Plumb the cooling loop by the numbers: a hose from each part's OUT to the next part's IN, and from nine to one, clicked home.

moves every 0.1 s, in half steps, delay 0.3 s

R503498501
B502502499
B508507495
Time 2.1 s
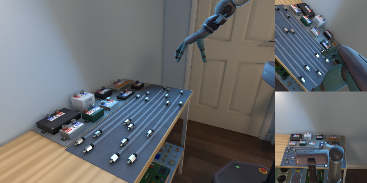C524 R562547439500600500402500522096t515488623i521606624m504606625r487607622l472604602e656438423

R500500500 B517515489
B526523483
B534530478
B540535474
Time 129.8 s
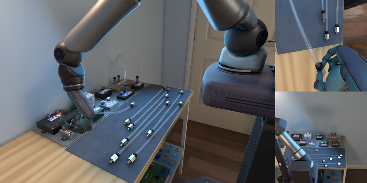C524 R447580351447577465579560512006t518532606i520561608m507545563r490543556l478542551e522467355

R480440511545494521500
R483446538546498517500t501513493i503486493
R485452555548500516500t501515491i503484491
R489462568548502513500t502518489i504482489e523536446
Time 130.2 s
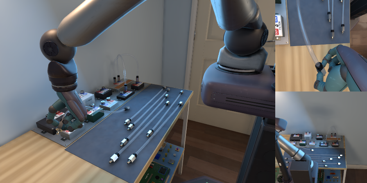C524 R443571345438576480569565532006t518532607i518561608m507545563r490543556l478542551e531467341

R493470575548504510500t502520487i502480487e520554440
R499478583548506504500t502523485i502478485e512570440
R500484588548508499500t503525482i505476482e503584442
R500488591547508494500e490584457
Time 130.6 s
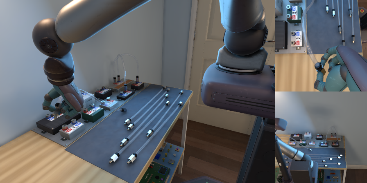C524 R439563354431573500563560550005t518532607i520560608m507545563r490543556l478542551e537469332

R501492592547510489500
R504498595546510485500
R504502598545512480500
R504504598540512476500
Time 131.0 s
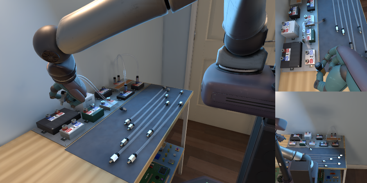C524 R439559369431569522564544562005t518532607i519561608m507545563r490543556l478542551e538482323

R505506599536510471500
R508510608528508474500
R510514619522506479500
R513516631t501521485i504479486m500501499r500500499
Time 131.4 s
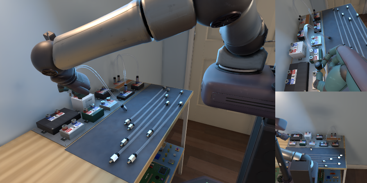C524 R439560386441568544572520566005t519533607i519561608m507545563r490543556l478542551e532494322

R515520636506502495500t500517488i503482489m500501498r500501498l500500499
R515522639t499513491i502486492
R517526638t499514490
R517530638t500516489i504483490m500500501r500500501
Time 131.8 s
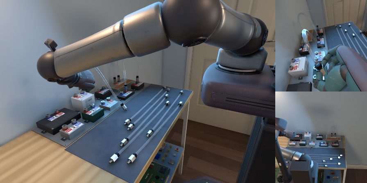C524 R440562406452568556576501565005t519533607i518561608m507545563r490543556l478542551e523501328

R518532636t501519487i505480487l501500501
R518534636t501521485i505478485
R520536635t502523483i506476483
R518538634t502524482i506475482
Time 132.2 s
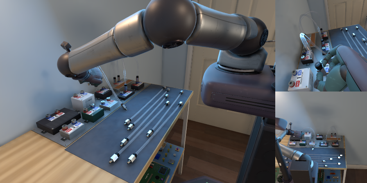C524 R443567430453568556576500565006t518533607i518561609m507546561r490544555l478542550e516503336

R517542632
R515544634
R516550631
R513552625
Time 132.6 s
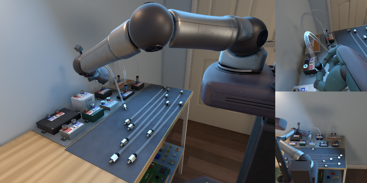C524 R445573453453568556576500565006t519532607i518561608m507546562r490544556l478542551e508507348

R512556612
R507554589
R502550564
R500532535
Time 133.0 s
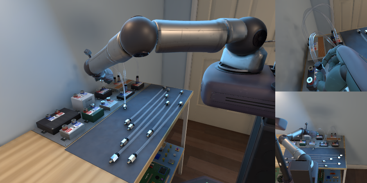C524 R447582475453568556576500565006t519533607i518561608m507546562r490544556l478542551e502513364

R502516517t500521485i505478485
Rt499517488i504482489m500500499r499500498l500500499
Rt499513491i503486492m500500498
Rt499511492i503487493m500500499r500500499
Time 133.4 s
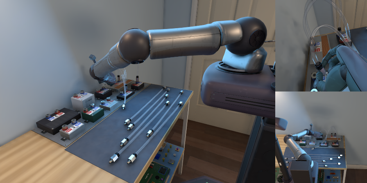C524 R447591488453568556576500565006t519533607i518561608m507546562r490544556l478542551e500521375

Rl500500501
hold
Rt500510493m500500501r500500501
hold
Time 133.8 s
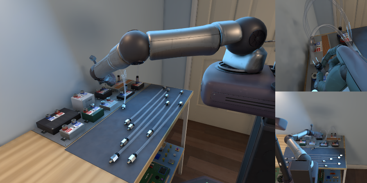C524 R447591489453568556576500565005t517533607i519561609m507546561r490544554l478542550e500521376

hold
hold
hold
hold
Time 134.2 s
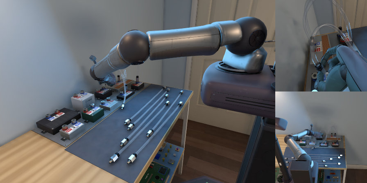C524 R447591489453568556576500565005t517533606i520561609m507546562r490544555l478542551e500521376

hold
R494502511504500504500
R485508522507500510500
R478512529511500515500
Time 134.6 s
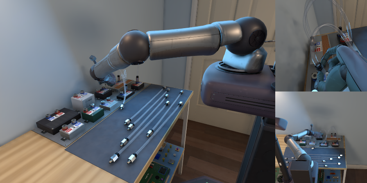C524 R447591489453568556576500565005t517533606i520561609m507546562r490544555l478542551e500521376

R479514528511500515500t501510494m500499501
R485512522508500512500
R492510515
R496506507
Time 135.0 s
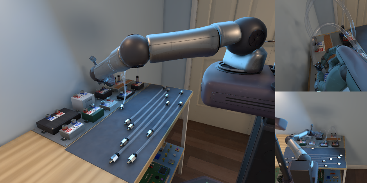C524 R445592492450564558576501565005t517533606i520561609m507546562r490544555l478542551e500525378

hold
hold
hold
R506500500
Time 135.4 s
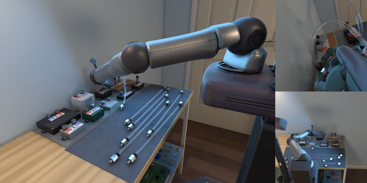C524 R442594495447559561576502565005t517533606i520561609m507545563r490544555l478542551e500530381

R506502500
R506508500t502510494
R503514500
hold
R504506502
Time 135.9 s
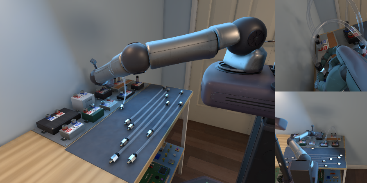C524 R443595495447559561576502565005t517533606i520561609m507545563r490544555l478542551e500531381

hold
hold
R503506500
R501512501t502513492i501485491
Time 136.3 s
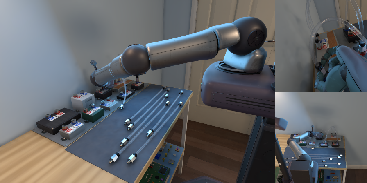C524 R443596495447559560576502565005t518533606i520561609m507545563r490544555l478542551e500532381

R501516501t502516491i501483489
R500518500500500500500t502518489i503480487
R500516497t500521487i505479486
Rt500523485i505477484
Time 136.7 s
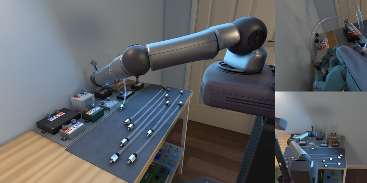C524 R443597495447559561576502565005t520532606i518561608m507545563r490544555l478542551e500532381

Rt500524484i506476483
hold
Rt499524484
hold
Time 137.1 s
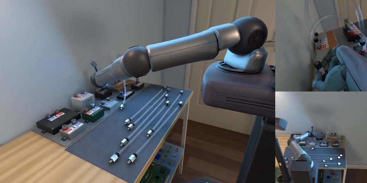C524 R443598495447559561576502565005t522532606i518560608m507545563r490544555l478542551e501534382

hold
R500512497
R500514497
hold
R500514497
hold
Rt497524484i506475482
hold
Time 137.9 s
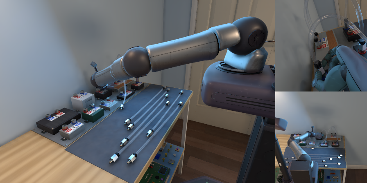C524 R443599495447559561576502565005t523533606i518561608m507545563r490544555l478542551e501534382

Rt498518489i504480487
R500506497t498507497i501492497
R500500497t500499500i500501500
R500498497t500497500i499503500
R500496497499500499500t500494500i499505500
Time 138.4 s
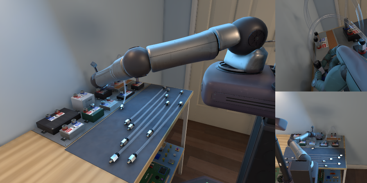C524 R443599495447559561576502565005t523533606i518561608m507545563r490544555l478542551e501534382

R501484499493498493500t497493501i499506500m500499505r500498504l501498503
R500472503483498485500t496497500m500498507r500497506l501497505
R500462506478498479500t496499500i500502499m500498508r500496505l500499503
R500462506475498477500t497501500m500500506r500499505l501498503
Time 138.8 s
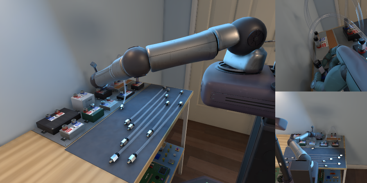C524 R443599494447560560576502565011t523528606i517565608m507545563r490544556l478542551e501534381

R498462504474498475500i500499500m500501504r500500504l501499504
R498462504475498477500m500501503
R498472504482498484500t499500500r500500502l500501503
Rr500500502l500500501
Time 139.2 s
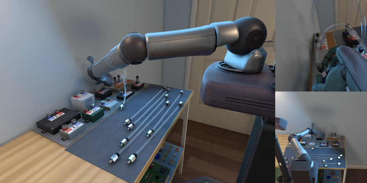C524 R442594494455572552576501565014t518526606i517568607m507543572r490540563l478539556e499524386

Rl500500501
R503498500
hold
Rt500505500i501495500
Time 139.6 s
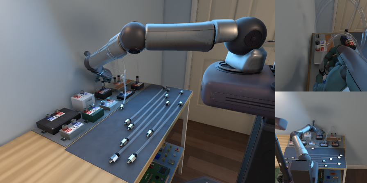C524 R442590495461581544575500566014t517527606i517567608m507544574r490540566l479539559e499516392

R504498504
R505498506i500495500
Rt500502500i500495500
R506498503500498500500i500495500
Rt500502500i501495500
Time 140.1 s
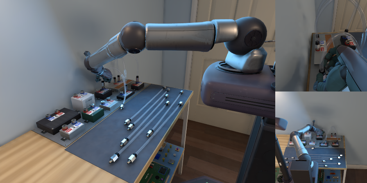C524 R442590495461581544575500566008t517531606i518563608m507544574r490540566l479539560e499516393

R503498500t500503500i501495500
R502500496t500504500i501494500
R502502493t500504500i500494499
R500508494t500500499i500498498
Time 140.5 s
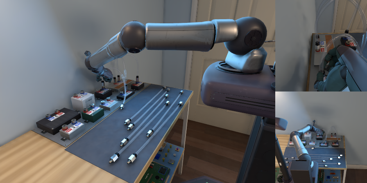C524 R443590495461581544575500567003t517533607i518558608m507544574r490540566l479539560e499515393

R501516499t501511494i502488493m500500498r500500498l500500499
R503520500t503521487i505480485m500500497r500500497l501500497
R503522500t504527482i506475480m500500497
R501526499t503525484i505476482m500500497r500500497l501501497
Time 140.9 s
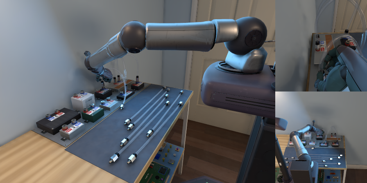C524 R442590494461581544574500567002t518533607i518556609m507544574r490540566l479539560e499515392

R500528500m500500497r500500497l501501497
R500532500m500500497
R499536499t502524486i505476484m500500497r500500497l500500498
R500536497m500500497l500500498
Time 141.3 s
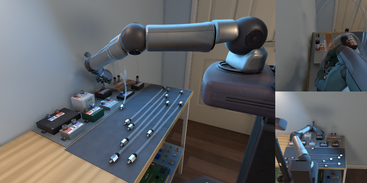C524 R442592495461581544575500567000t519536603i519555606m507544570r490540562l479539556e499517393

Rm500500497r500501497l500500498
Ri505476485m500500497l500501498
Rt502523487r500501498
Rm500501498r499501498
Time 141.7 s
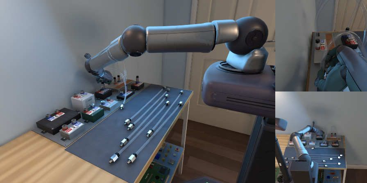C524 R442593495461581544575499567000t519537603i519556605m507544566r490540559l479540553e499519393

Rl500501499
R500520497r499501499
R500512497r500502499
R500504497
R500496497
R503490497
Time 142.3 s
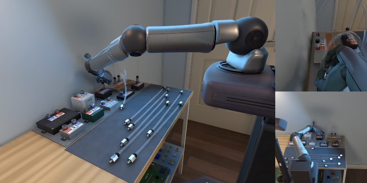C524 R442593495461581544575499567000t519537603i519556605m507545563r490542556l478541551e499519393

R503484497i506475483
Rt503524485
Rt503524483i506475481
Rt503525482i506474480
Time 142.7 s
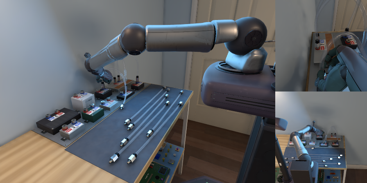C524 R443592495461581544575500567000t518536605i519556607m507545563r490543556l478542551e499517393

hold
hold
Rt503522484i505477482r500499501l500500501
Rt501510493i502489492m500499504r500498503l501499503
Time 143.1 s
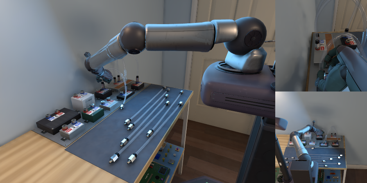C524 R442591494461581544575500567000t518537606i519556608m507545563r490543556l478542551e499516392

Rt500495500i500506498m500500506r500499505l501498507
Rt499489501i498512499m500498508r500498505l500499505
Rt498488501i494514499m500499507l500499503
R506498500t499492501i495511500m499500505r500500502l500500502
Rt499498500r500500502
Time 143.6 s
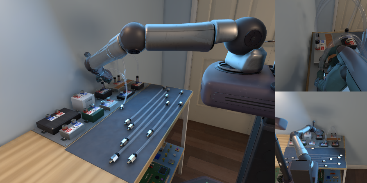C524 R442591494461581544575500567001t519535606i523557609m507544567r490542559l479540554e499516392

Rt500501499i498502499r500500502l500500502
Rr500500502
Ri498499500r500500502
Ri498498500
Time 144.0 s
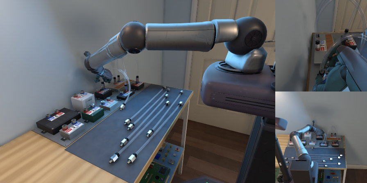C524 R442590494461581544575500567018t517524607i517572608m506543574r490541563l478540558e499515392

Ri499497500
R510494493r500500501
R520484481i500498500
R531480460494504500500
